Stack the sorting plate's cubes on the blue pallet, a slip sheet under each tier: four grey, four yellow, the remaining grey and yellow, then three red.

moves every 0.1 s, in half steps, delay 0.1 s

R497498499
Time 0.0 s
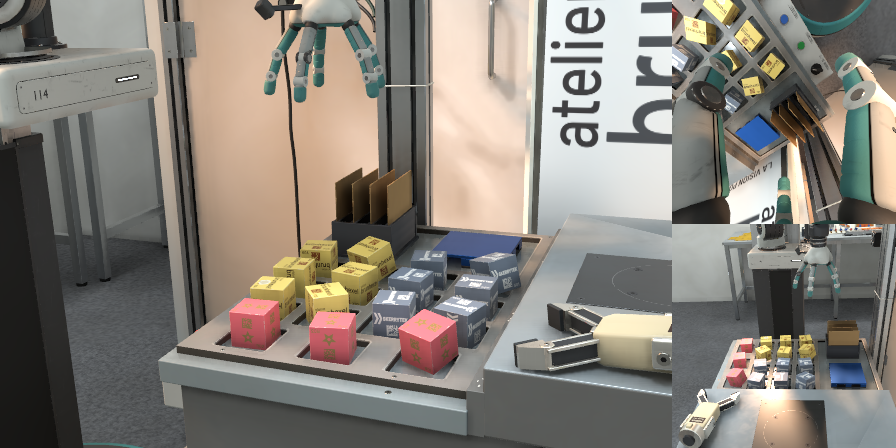C516 R496543570499600500543501590158t500410647i585472647m553573647r447573647l415472647e414420562

B504504500
B512514500
B523525500
B529532500
B530532500
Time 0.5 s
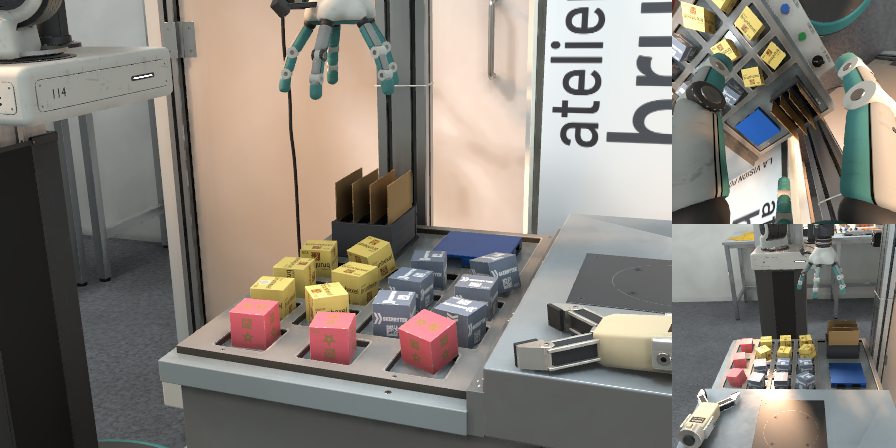C516 R504543574500600500543500590158t500410647i585472647m553573647r447573647l415472647e420420565

B523525500
B512513500
hold
hold
hold
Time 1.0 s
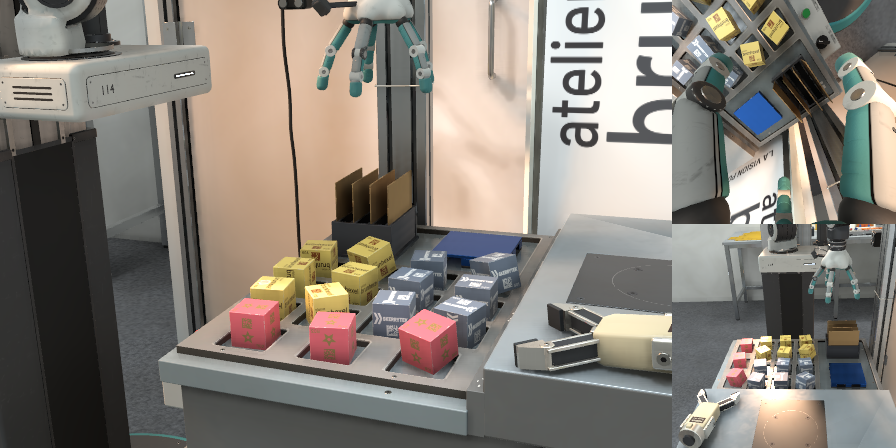C516 R515543578499600500543501590158t500410647i585472647m553573647r447573647l415472647e433420570

hold
hold
hold
hold
R490508506499502489500t500501500i499500500m499499500r501499500l501500500
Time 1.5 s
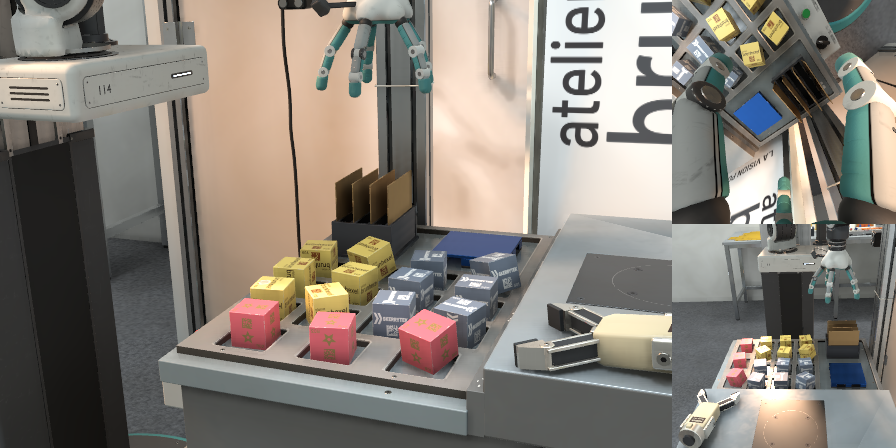C516 R515543578499600500543501590158t500410647i585472647m553573647r447573647l415472647e433420570

R485522513494506478500t500504500i496501500m497496500r503496500l504501500
R479530519491508468500t500508500i493502500m496494500r504494500l507502500
R478532522490510466500t500510500i491503500m495492500r505492500l509503500
R480530521491508468500t500506500i498501500m499499500r501499500l502501500
R482526517493506472500t500506502i490504503m493491503r507491503l510504503
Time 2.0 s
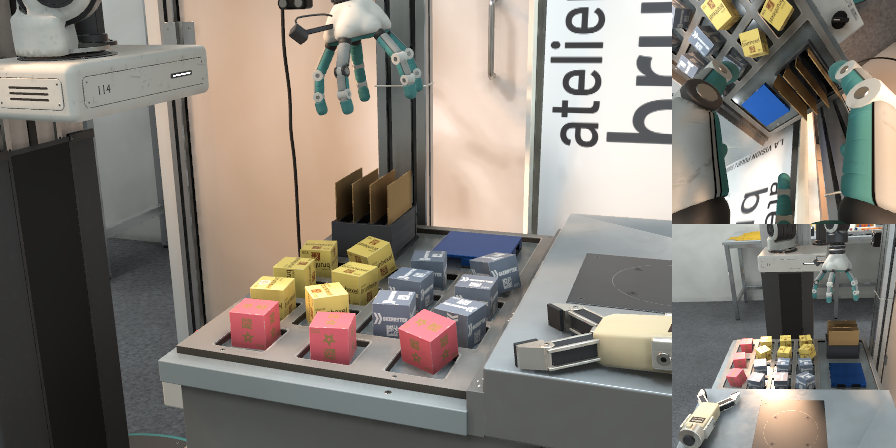C516 R512550582521597492548496588145t500420647i577475647m548565647r452565647l423475647e427418572

R483522514495506475500t500496500i500500499m500500499r500500499l500500499
R486520512497506479500t500499499i498501499m499498499r501498499l502501499
R488520511496506481500t500501498i500500498m500500498r500500498l500500498
R487518510496504484500t500504499
R487518510496504484500t500510502i486504502m491488502r509488502l514504502
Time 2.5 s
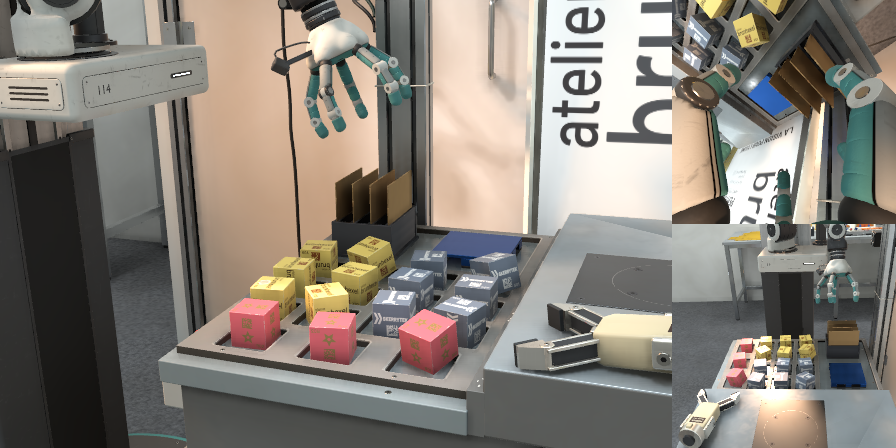C516 R510556586540590486551491585139t500421646i574476647m545562647r455562647l426476647e426418575

R488518507495506482500t500501500i499500500m499500500r501500500l501500500
R489520509496506481500m501502500r499502500
R489520509495506480500t500497499i506498499l494498499
R490520510495506480500
R486528512494506473500
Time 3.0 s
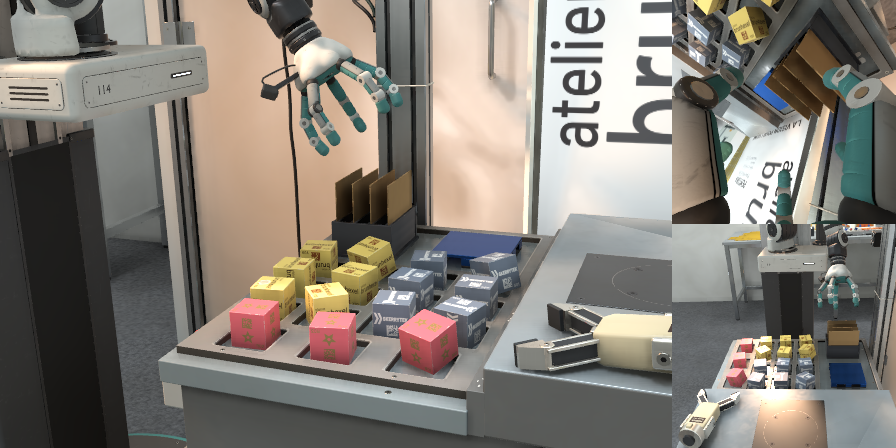C516 R507561589554582480553486584136t500424647i572477647m544561647r456561647l428477647e429420580

R486538515493508467500
R484544516491510464500
R487544517491510464500
R490540510493506472500
R493534504497504483500
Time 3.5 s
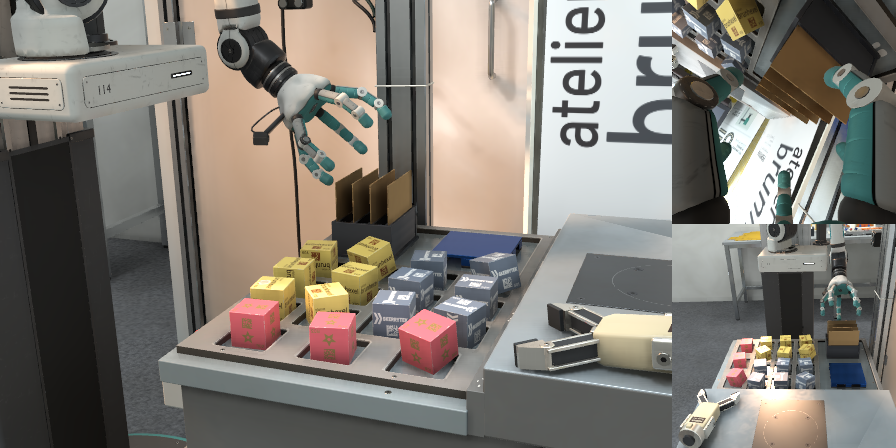C516 R505572593573561470553477581136t500424647i573476647m544562647r455562647l427476647e442431598

R495522499
hold
hold
hold
hold
hold
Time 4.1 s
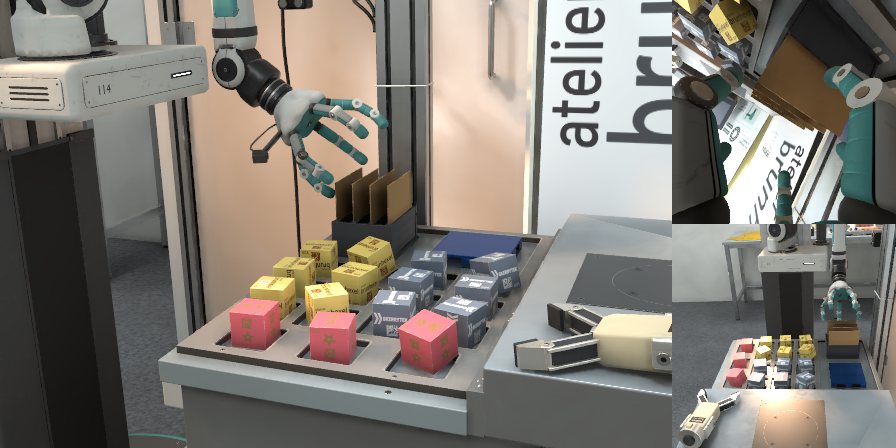C516 R504575593576557468553474581136t500424647i573476647m544562647r455562647l427476647e447438605

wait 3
R502524499
R503552501
R503564501
R500556500
R498538497
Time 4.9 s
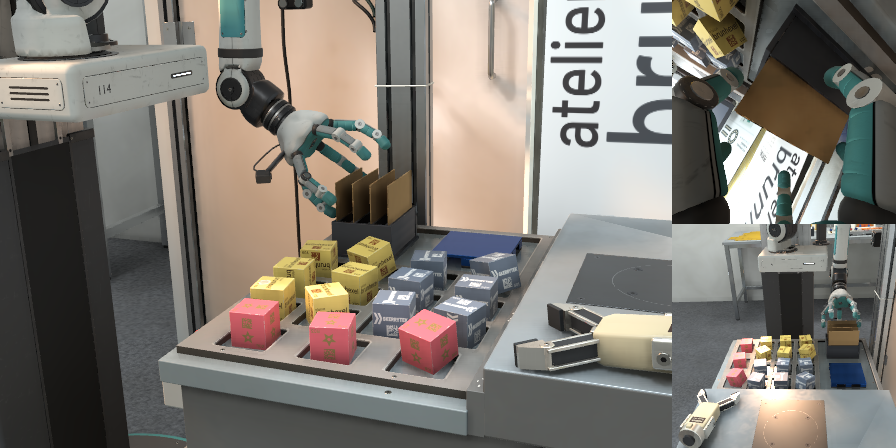C516 R505586594575557468553475581136t500424647i573476647m544562647r455562647l427476647e453447610

R496518498500500500500
R497504499
hold
hold
Rt500507502m497496501
hold
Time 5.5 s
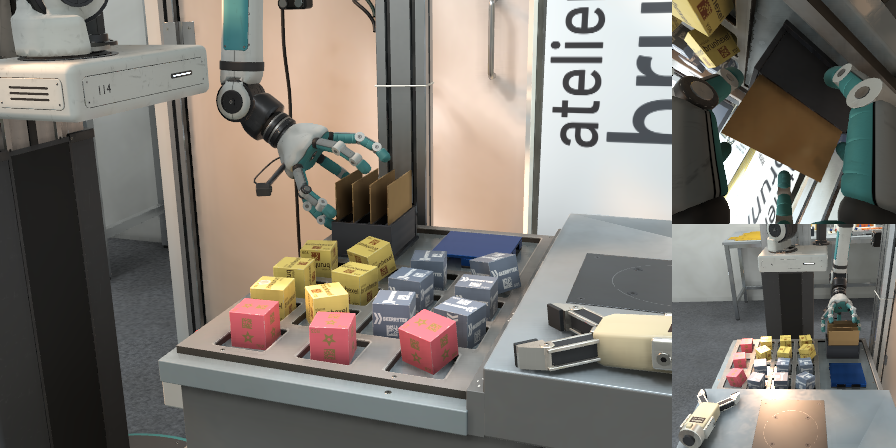C516 R505590594575557468553475581136t500424647i573476647m544562647r455562647l427476647e456452612

Rt500507501m497496501
Rt500507501m497496501
Rt500506501m497496501
Rt500506501m497496501
Rt500507501m498495501
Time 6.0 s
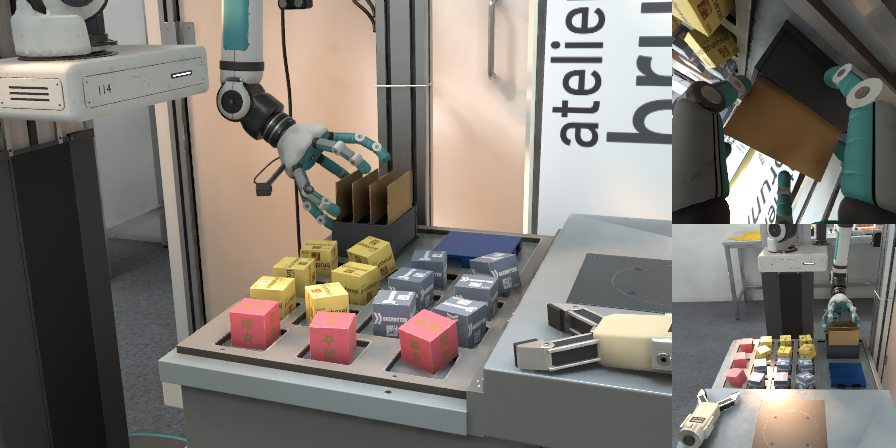C516 R505590594575557468553475581127t500433649i573476647m541558648r455562647l427476647e456452612

hold
hold
R499482498
R499462498
R499438498
R499420498501500502500
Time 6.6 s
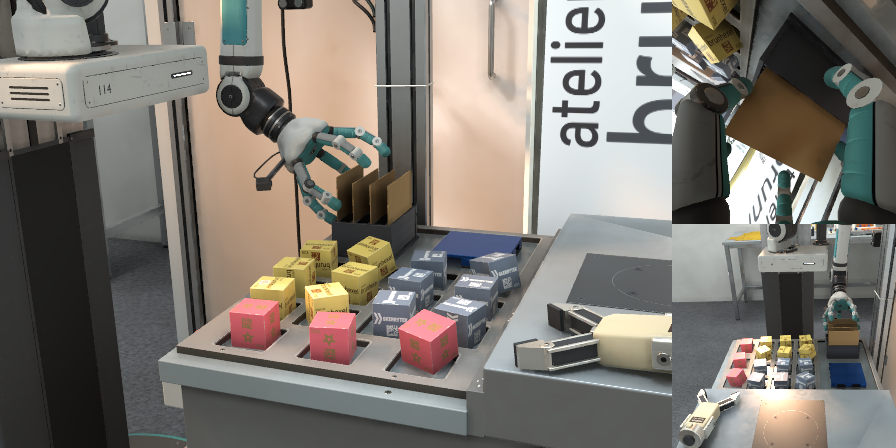C516 R505586594576557468553475581126t500435650i573476647m542559648r455562647l427476647e454448611

R509416495504500511500
R519422489508500523500
R528428484511500528500
R532432484512500530500
R538446485513500527500
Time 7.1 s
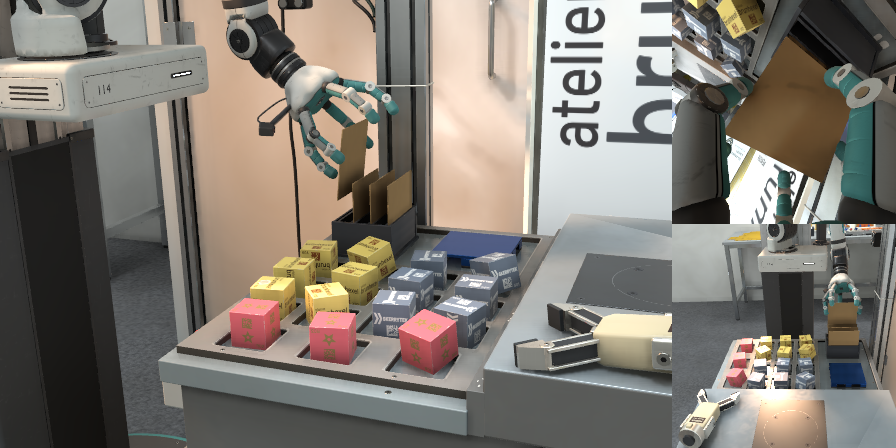C516 R508566591567569471557478579126t500435650i573476647m542559648r455562647l427476647e439427592

R541466483511500524500
R546482480510500522500
R550486479509500520500
R552494478508500518500
R551502476508500518500
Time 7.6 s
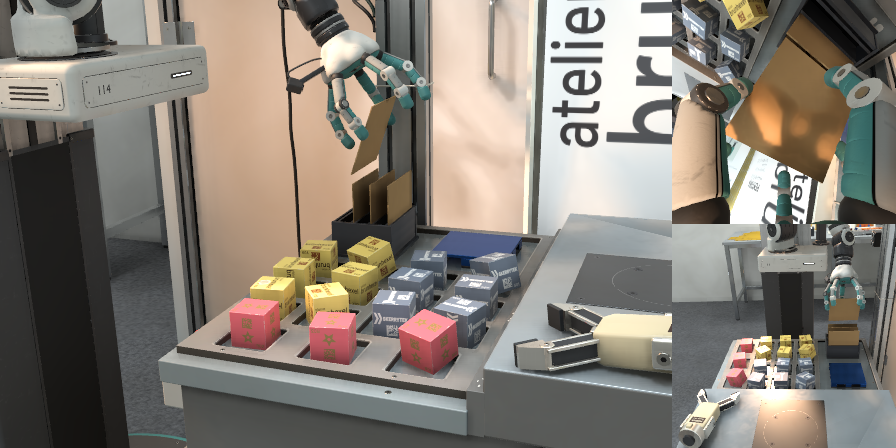C516 R519558587549585479561483577126t500435650i573476647m542559648r455562647l427476647e434422579

R551508476506500519500
R552508475507500521500
R554512474509498520500
R556514473510498522500
R558522472511500524500
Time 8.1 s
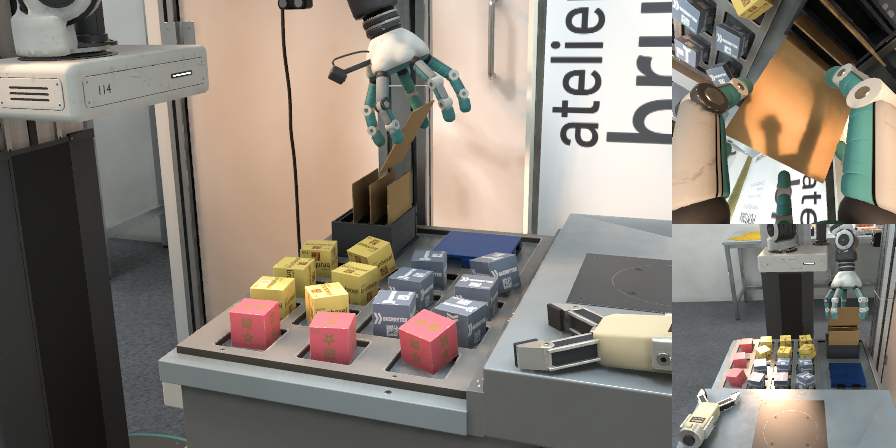C516 R533561581532594486564489576126t500435650i573476647m542559648r455562647l427476647e445427576

R567540471512500525500
R567564469511498528500
R560586473510498526500
R551596476511500524500
R543596478510500522500
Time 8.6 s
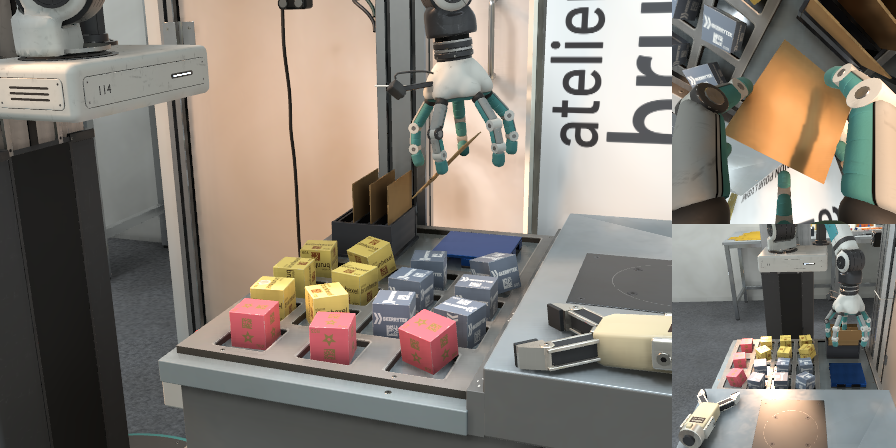C516 R550575573508600496565498576126t500435650i573476647m542559648r455562647l427476647e467446571

R533586481508500518500
R519562489506500510500
R509534495
R502512499
R499500498500500500500
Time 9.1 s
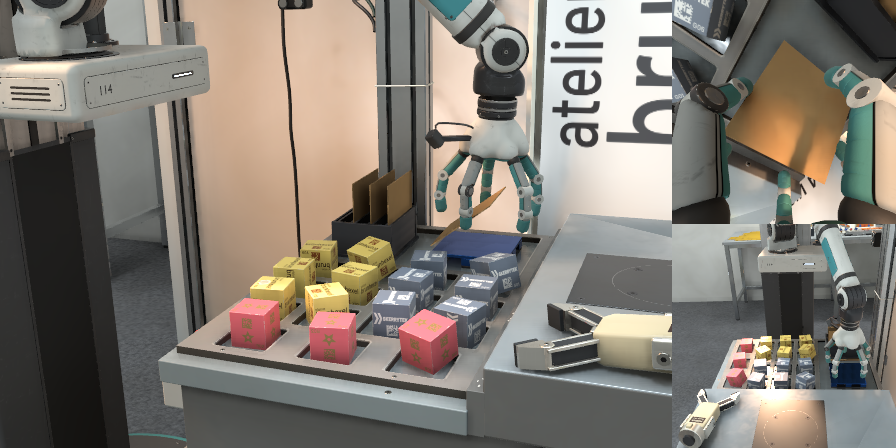C516 R557595570494600503565502576126t500435650i573476647m542559648r455562647l427476647e481468567

R497496499
hold
R497498499
hold
R496498500496504500500
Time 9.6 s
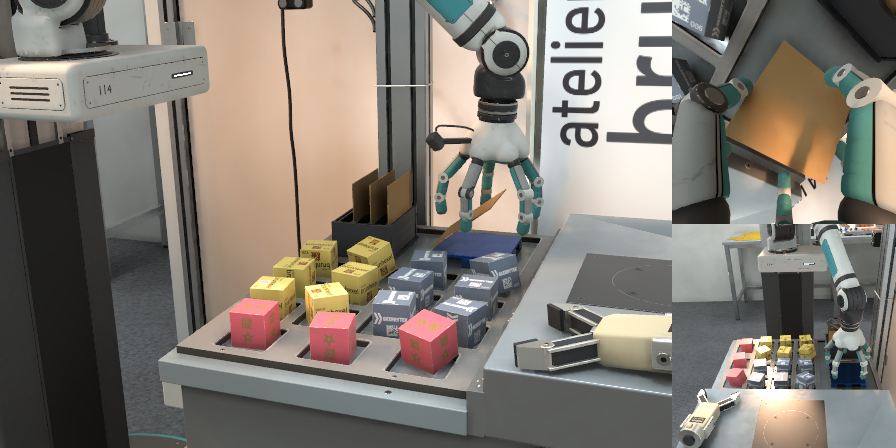C516 R557596570494600503565502576126t500435650i573476647m542559648r455562647l427476647e481469567

R492500502490510503500
R497506502491508505500
R506514499497504506500
R512522493501502506500
R516526491503500505500
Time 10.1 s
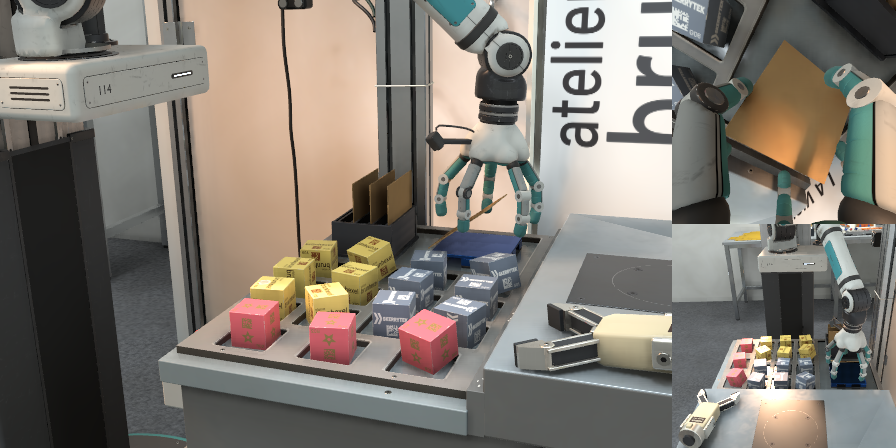C516 R558597570490600498569508572126t500435650i573476647m542559648r455562647l427476647e483472569

R512526493503500505500
R507522496502500503500
R502512496
hold
hold
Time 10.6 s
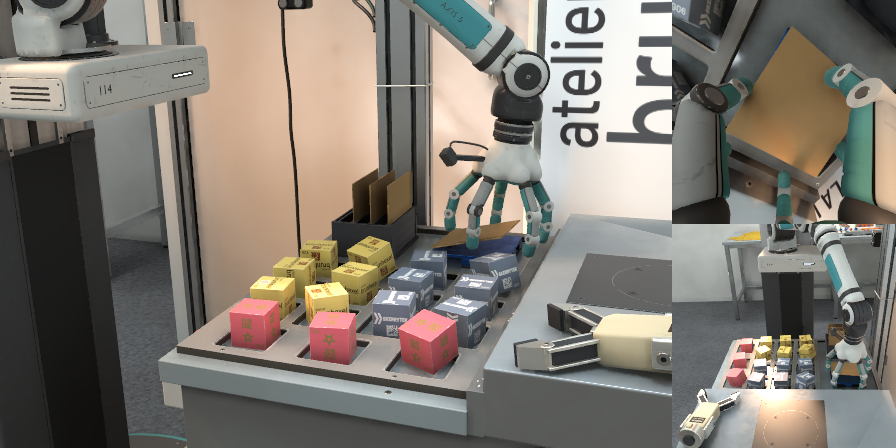C516 R560604569486599500569510572126t500435650i573476647m542559648r455562647l427476647e486482568

R497498499
Rt500504500m498495501
R498502501501498502500t500502500m499498500
R498508501501496502500t500499500m500501500
R497508502500496500500i501500500l499500500
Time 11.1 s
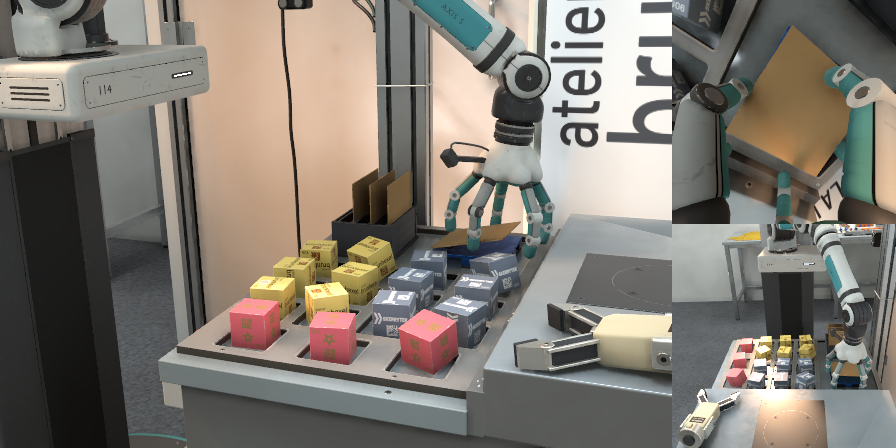C516 R561604569486599500568510572126t500435650i573476647m542559648r455562647l427476647e486483568

R496504500t500499500m501500500r499501500
R497500499t500499500i502499500m501500500r499502500l498499500
R499498498t500497500i503499500m502502500r498503500l497499500
R497482499500500496500t500496500i504499500m503503500r498503500l496499500
R497464499498500492500t500493500i502499500m503503500l498499500
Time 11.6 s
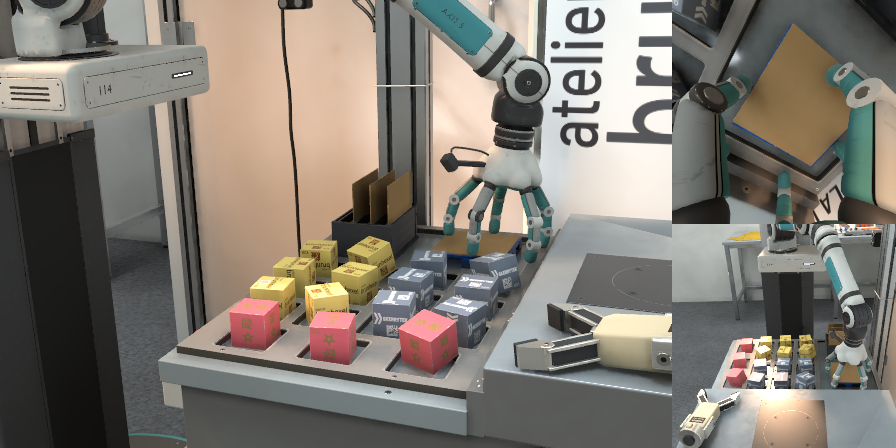C516 R561606569486599500567510574132t500432650i575475647m543561648r454564647l425475647e486484568

R496446500496500489500t500491499m503503499
R496438500494500485500t500491498
R496454500t500493498
R497480502498500497500t500496498m501501499
Rm501501499
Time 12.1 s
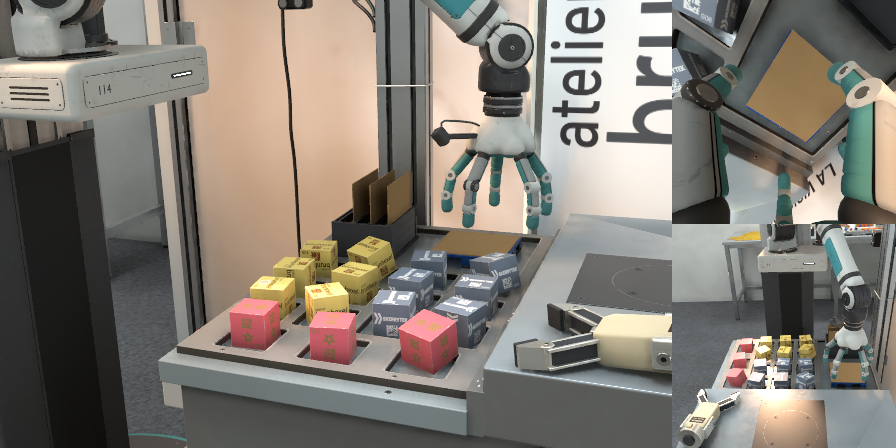C516 R560594569495600496568506573143t500422648i577475647m547564648r453566647l423475647e482470569

Rt500499499
R496498498t500501500
R489496493500496500500t500505500i496502500m498497500r502497500l504502500
R480494481502492499500t500508500i493503500m496494500r504494500l507503500
R464490465501482497500t500510500i491503500m494492500r505492500l509503500
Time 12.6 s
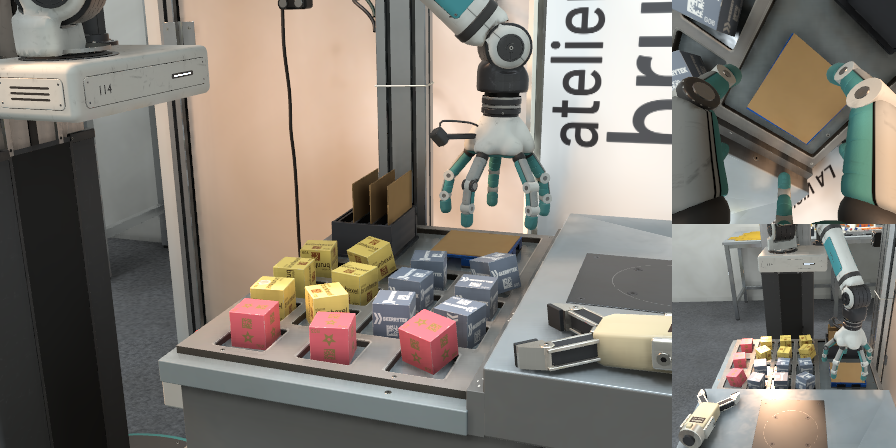C516 R560594569495600496567506574143t500421647i576475647m547565647r453565647l424475647e481469569

R447488452501474497500t500508500i490503500m493491500r506491500l510503500
R435488443503470498500t500506500i489503500m493491500r506491500l511503500
R430488438503468498500t500504500i489504500m493491500r506491500l511503500
R431488436503466498500t500505500i489504500m493490500r506491500l511504500
R432490437503466498500t500506500i489504500m493490500r507491500l511504500
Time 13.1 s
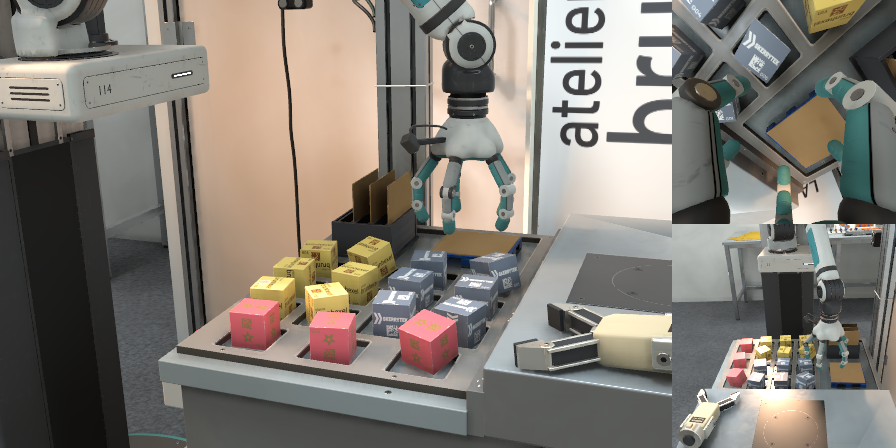C516 R545592554499600498545503589112t500433647i559481647m537551647r463551647l441480647e475457562

R434500441502468499500t500507500i489503500m493490500r507491500l511504500
R439512445502470499500t500508500i489503500m493490500r507491500l511504500
R459520464502480499500t500508500i489503500m493491500r507491500l511504500
R482526485t500509500i495502500m497496500r503496500l505502500
R496518498t500510500i495502500m497496500r503495500l505501500
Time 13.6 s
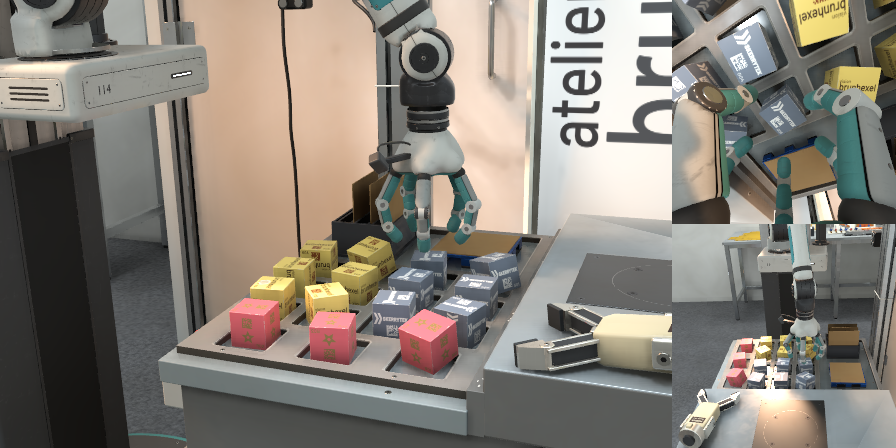C516 R531594542500600500523500597085t500443647i545485647m527538647r471539647l455486647e470450553

Rt500511500r503496500l503501500
Rt500501499i496501499m498497499r503496499l504501499
R497498499t500504499i491503498m495493498r506492498l509503498
Rt500503500i499500500m500499500r500499500l501500500
Rt500503500i498501500m499499500r501498500l502500500
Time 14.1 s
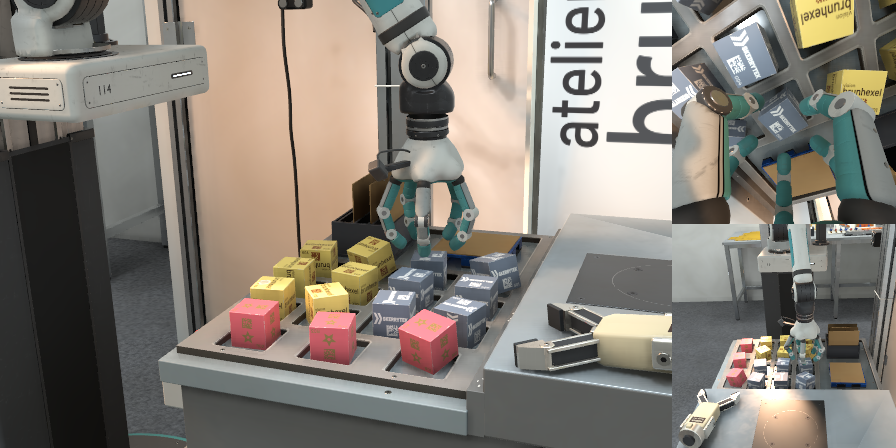C516 R531596542500600500523500597066t500454646i537488646m523531646r477531646l463488646e471451553

R498502501i500500501m500500501r500500501l500500501
R498514501500498500500t500502500i496501500m498497500r503497500l504501500
R498526501t500504500r503496500
R498530501t500504500i495502500m498496500r503496500l504502500
R498526501t500504500i496502500m498497500r503496500l504502500
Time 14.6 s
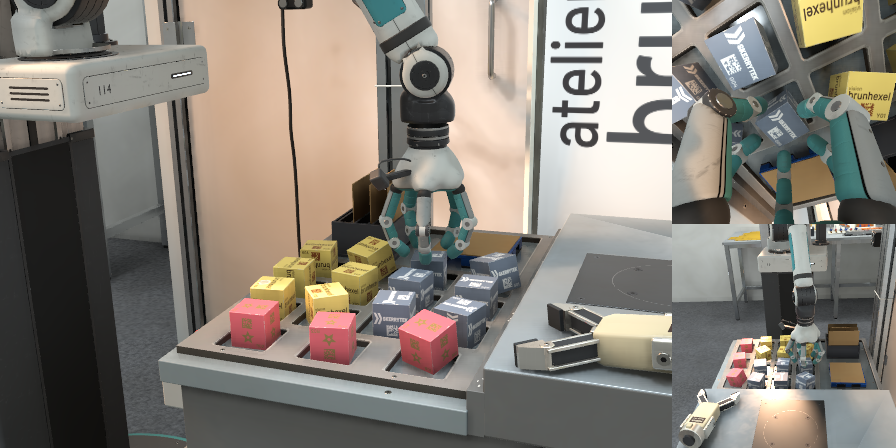C516 R531599542500600500522500598061t500458646i535489646m522530646r479529647l465489646e472454553

R497518499t500504500i496502500m498497500r503496500l504502500
R497508499t500504500i496501500m497497500r503496500l504501500
R497502499t500504500i498500500m497497500r503496500l504501500
R497502499t500504500i500499500m497497500r500499500l500499500
Rt500501500i497501499m499499500r501497499l503501499
Rt500504498i492503497m497495498r504494497l508502497
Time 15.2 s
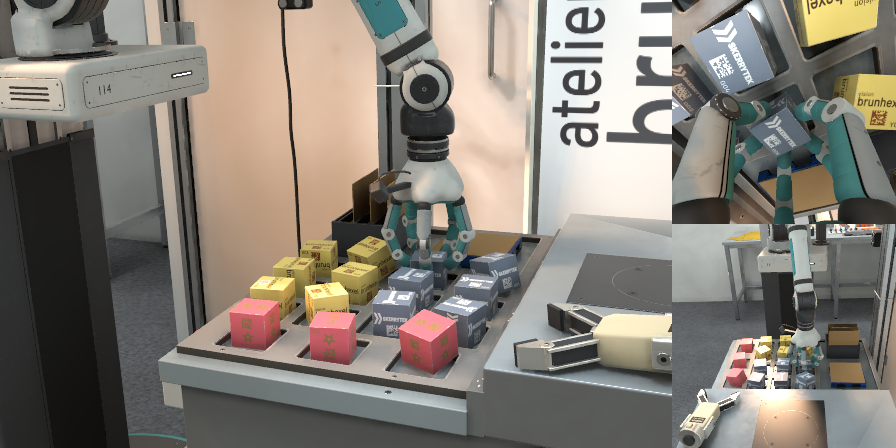C516 R531604542500600500522500598049t500464647i531490647m518526647r482525647l469490647e474457553

Rt500508497i487504495m495491496r507490495l513504495
Rt500509497i487504495m495490495r507489495l513504495
R497492499
R497478499
R501464511500502500500
R512452537500508500500m496492497r505490496l512503495
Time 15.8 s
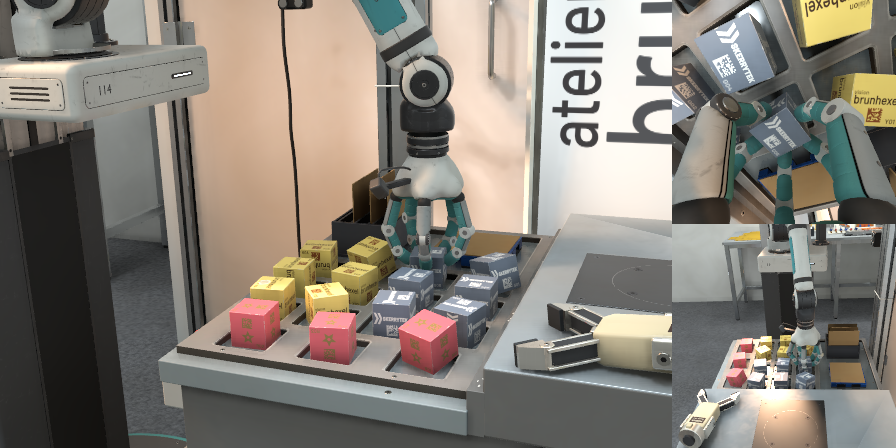C516 R531602542500600500522500598046t500465646i530491646m517524645r484523646l471491646e473456553

R523450565500514500500
R532456585500516500500
R534472591500516500500
R533490587502516499500
R523506570502514499500
